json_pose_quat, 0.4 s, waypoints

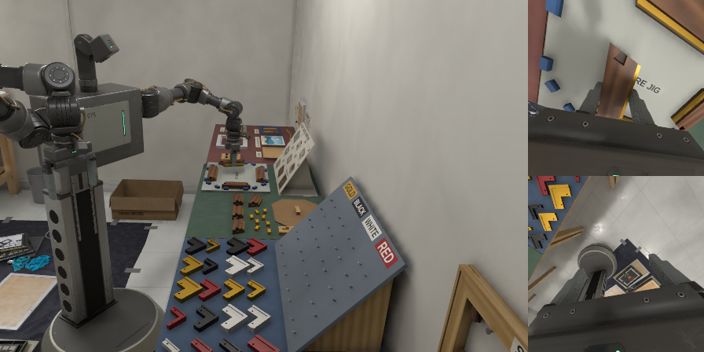R 450 -374 1172, 0 0 -100, 0 -100 0, 110. L 190 742 868, 0 0 -100, 74 -67 0, 46. Base. Camera 1412 -1010 1643, -47 80 -37, 85 52 5
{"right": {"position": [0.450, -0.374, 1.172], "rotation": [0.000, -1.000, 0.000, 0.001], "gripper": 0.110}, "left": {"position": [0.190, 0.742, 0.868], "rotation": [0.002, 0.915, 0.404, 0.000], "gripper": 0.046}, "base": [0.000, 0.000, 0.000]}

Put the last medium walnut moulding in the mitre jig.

{"right": {"position": [0.450, -0.375, 1.172]}, "left": {"position": [0.153, 0.832, 0.856], "rotation": [0.001, 0.954, 0.301, 0.000], "gripper": 0.039}, "base": [0.000, 0.000, 0.001]}
